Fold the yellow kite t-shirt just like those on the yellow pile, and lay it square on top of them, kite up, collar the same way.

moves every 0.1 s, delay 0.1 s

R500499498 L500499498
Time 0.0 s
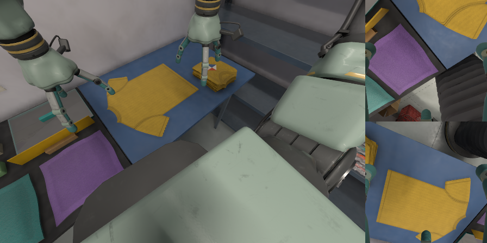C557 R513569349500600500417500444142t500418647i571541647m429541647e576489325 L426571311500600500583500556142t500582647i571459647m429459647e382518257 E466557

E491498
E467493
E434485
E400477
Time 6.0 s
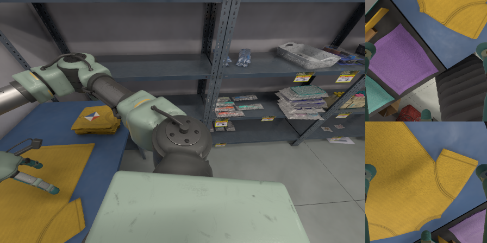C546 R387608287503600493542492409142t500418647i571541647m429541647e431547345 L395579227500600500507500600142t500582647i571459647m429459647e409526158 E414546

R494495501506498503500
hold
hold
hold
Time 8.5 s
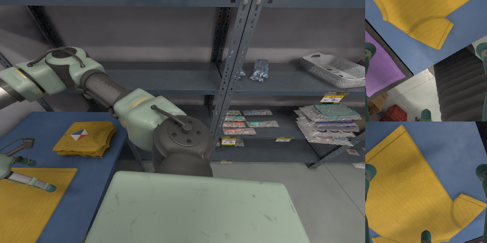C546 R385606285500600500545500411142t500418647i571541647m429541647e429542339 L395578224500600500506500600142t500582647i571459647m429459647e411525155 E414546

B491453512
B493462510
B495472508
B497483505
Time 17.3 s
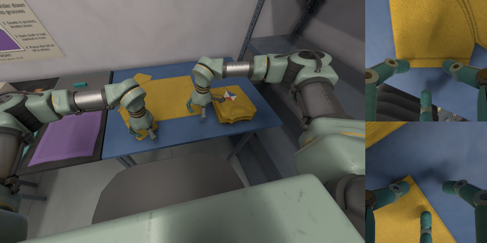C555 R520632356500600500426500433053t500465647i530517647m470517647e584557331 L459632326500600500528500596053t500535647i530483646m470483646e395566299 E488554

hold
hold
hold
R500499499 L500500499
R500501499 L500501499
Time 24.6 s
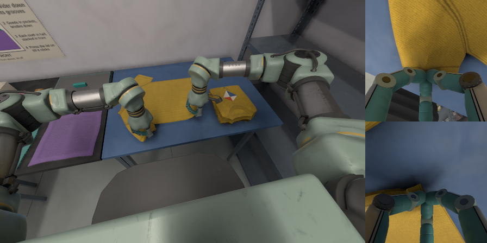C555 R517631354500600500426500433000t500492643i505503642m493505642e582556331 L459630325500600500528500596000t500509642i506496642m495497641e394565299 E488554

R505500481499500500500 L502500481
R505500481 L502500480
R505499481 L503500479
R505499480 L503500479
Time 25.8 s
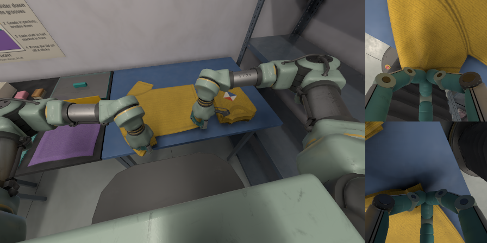C554 R524628337500600500426499433000t500492643i505503642m493505642e593555329 L465629308500600500528500596000t500509642i506496642m495497641e396565297 E488554

R503499489 L501500489
L501500492
hold
hold
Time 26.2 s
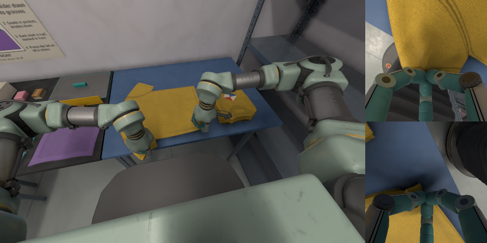C554 R525628334500600500426499433000t500492643i505503642m493505642e594555328 L465629305500600500528500596000t500509642i506496642m495497641e396566297 E488554

hold
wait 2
R499498499 L500495500
R499496500 L499491502
R499495501499500499500 L499488504
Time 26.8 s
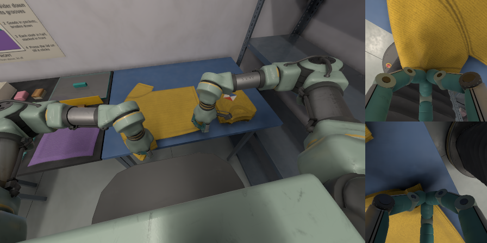C554 R525629334500600499426499433000t500492643i505503642m493505642e594555328 L465629304500600500528500596000t500509642i506496642m495497641e396566297 E488554

R499494502 L498486505
R499494502 L498485506
R499493503499500500500 L498484507499500500500
R499493503498500500500 L498484508
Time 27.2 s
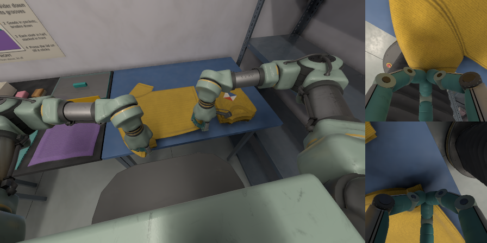C554 R525627335500600499426499433000t500492643i505503642m493505642e593555329 L465625306500600500528500596000t500509642i506496642m495497641e395563297 E488554

R499493504 L498483510
R499493505498500499500 L498482512499500500500
R499492506498500499500 L497482513498500500500
R499492506497500499500 L497481514
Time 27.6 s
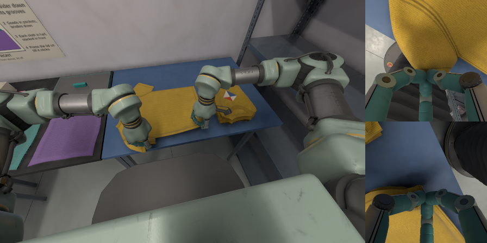C554 R525625336501600496426498433000t500492643i505503642m493505642e593553329 L464619310500600498528502596000t500509642i506496642m495497641e395560298 E488554

R498492507 L496481516498500500500
R498493508497500500500 L496482518498500500500
R498493509497500499500 L496483519498500499500
R498493509496500499500 L496484521498500499500
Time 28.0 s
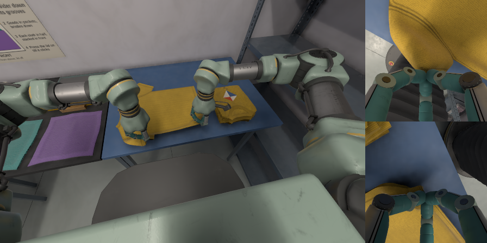C555 R521626338501600494426497433000t500492643i505503642m493505642e588555329 L460617314500600496528504596000t500509642i506496642m495497641e392558298 E488554

R497493510496500499500 L495484522498500499500
R497494510496500499500 L495485524498500500500
R497495511496500499500 L494487525498500500500
R498495512496500499500 L494489526497500499500
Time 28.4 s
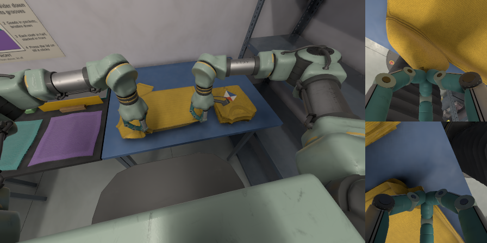C555 R520624342502599489425494434000t500492643i505503642m493505642e586553330 L458612322501600493528506596000t500509642i506496642m495497641e393554299 E488554

R498496512496500499500 L494491527497500499500
R497496513495500499500 L494492528497500499500
R497497513495500499500 L493494529497500500500
R497498513495500499500 L493497529497500500500
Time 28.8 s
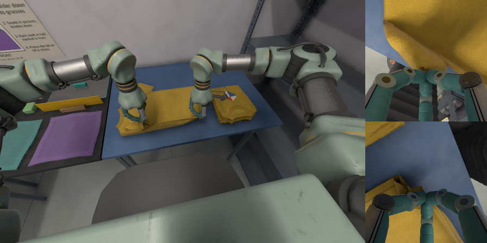C555 R520623346504599483425492434000t500492643i505503642m493505642e583552331 L456610331502599490528509595000t500509642i506496642m495497641e395551300 E488554

R497499513495500499500 L493499529
R497500513496501499500 L494501529498500499500
R497500512496500499500 L494502528498500499500t500483490
R497501512496500499500 L494505527497500499500
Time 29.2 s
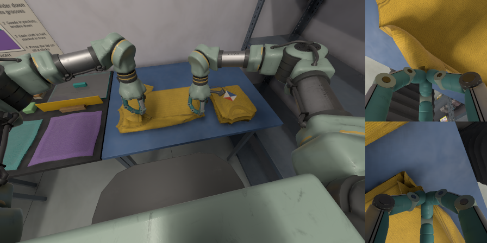C555 R519623350504598478425489435000t500492643i505503642m493505642e579552333 L455610340502599487528512595000t500509642i506496642m495497641e399549303 E488554

R497502512495500499500 L494507526
R497503511496500499500 L494509525498500500500
R498504511496500499500 L494510524498500500500
R498503510496500499500 L494511523498500500500
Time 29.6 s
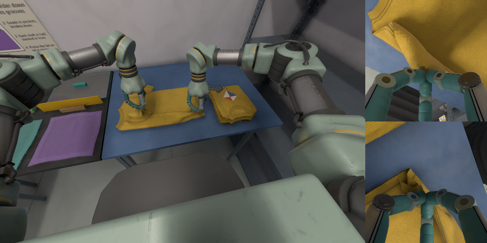C555 R518625354506596473425486435000t500492643i505503642m493505642e574552334 L453612349503599483528515595000t500508642i506495642m496496641e404549305 E488554

R498504509496500499500 L495512522498500499500
R498504509497500499500 L496514520498500499500
R498505508497500499500 L496515518
R498504507 L496515516499500500500
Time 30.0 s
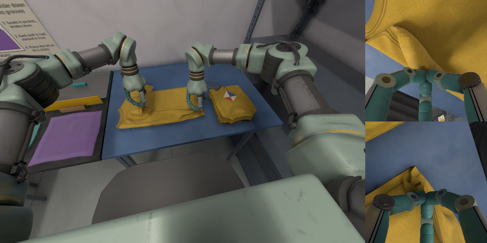C555 R518626358507595469425484436000t500492643i505503642m493505642e569553335 L451617357504598480529518594000t500508642i506495642m496496641e410551308 E488554

R498504506498500499500 L496515515499500500500
R499504505498500500500 L497515513499500500500
R499505505498500500500 L497515511499500500500
R499505504498500500500 L497515510499500500500
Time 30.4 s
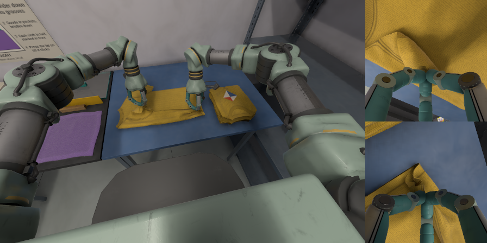C555 R517628360507594466425483436000t500492643i505503642m493505642e565554335 L450621361504598479528519594000t500508642i506495642m496496641e416554311 E488554

R499505503 L498514508
R499504502499500499500 L498513507
R499504502499500499500 L499512505500500500500
R499503501 L498512504
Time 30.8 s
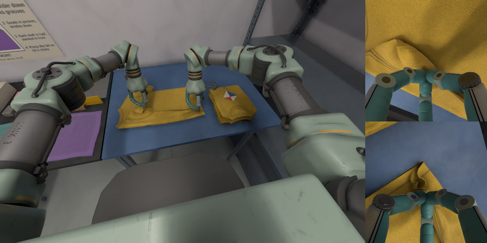C555 R517630361507593465425482437000t500492643i505503642m493505642e563556336 L449626365504597478528520594000t500508642i506495642m496496641e422557312 E488554

R500503501499500500500 L499510503
L499506501500500500500
hold
hold
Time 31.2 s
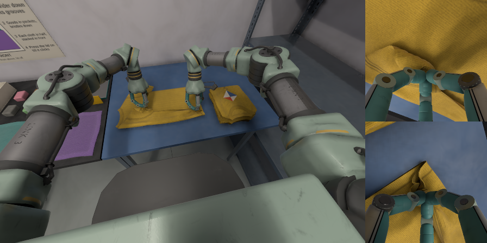C555 R517631362508593463425481437000t500492643i505503642m493505642e561557336 L449630367504597477529521594000t500508642i506495642m496496641e426560313 E488554

hold
L499499497
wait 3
L499499496
hold
hold
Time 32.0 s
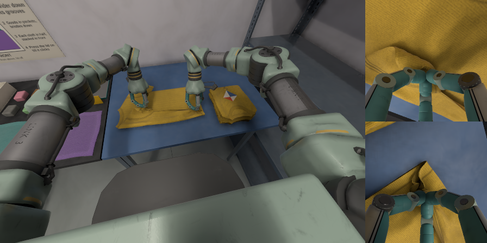C555 R517631362508593463425481437000t500492643i505503642m493505642e561557336 L449630367504597477529521594000t500508642i506495642m496496641e426560313 E488554

hold
L500498497499500500500
hold
hold
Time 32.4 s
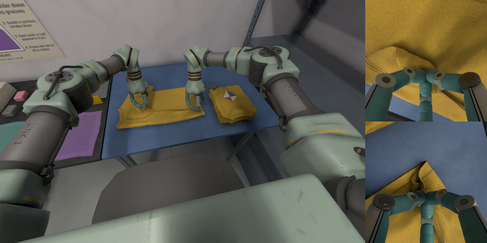C555 R517631362508593463425481437000t500492643i505503642m493505642e561557336 L449631367504597477528521594000t500508642i506495642m496496641e426560313 E488554

hold
Li478514483
L500498497
R500497497 L500496495m521513483
R500496496 L501493494499500499500t500482489
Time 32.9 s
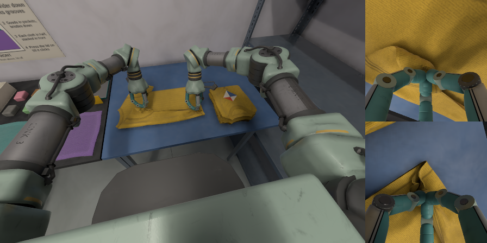C555 R517631362508593463425481437000t500492643i505503642m493505642e561557336 L449630366504597476528522593000t500508643i506496642m495497641e427560313 E488554

R501495495499500500500 L500491493i478513482
R501494495 L501489492498500499500
R501494494 L501489491
R501494494499500499500 L501487490498500500500i477514481
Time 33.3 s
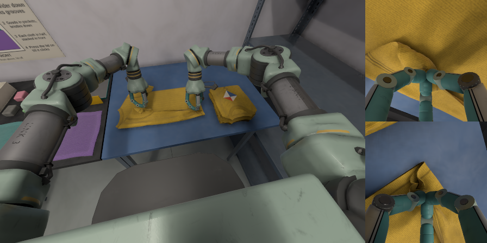C555 R517631361508593463425481437000t500492643i505503642m493505642e562556336 L449629365505597475529522593000t500509643i506496642m496497642e425559313 E488554

R501494493 L501486489497500499500
R501493493 L501485489
R502493492499500500500 L501484488497500499500m522513482
R502492492499500500500 L501482488497500499500
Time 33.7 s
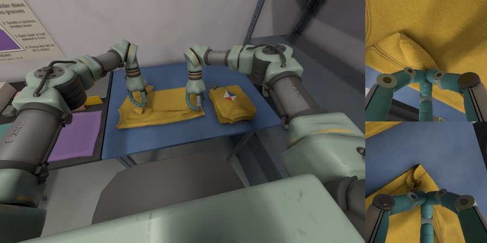C555 R517629360508592462424481437000t500492643i505503642m493505642e563555336 L449625363505596473529524593000t500509643i506496643m495497642e423556312 E488554

R502492491 L501480487497500499500
R502491491499500500500 L501480485497500499500t500481488
R502492491 L501480484497500499500
R503492490499500500500 L502482483497500499500
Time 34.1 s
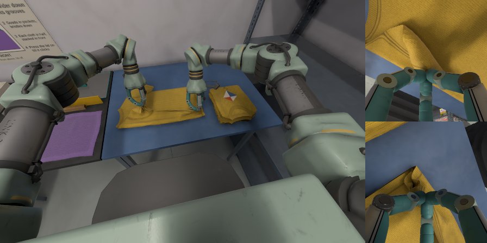C555 R518627357508592461424480437000t500492643i505503642m493505642e565554336 L450619359507595470529527592000t500509643i506496643m496497642e420553312 E488554

R503493490498500500500 L502485483496500500500
R503494490 L502491483496500500500
R502496490 L502497483496500499500
R503498489499500499500 L500504485497500499500
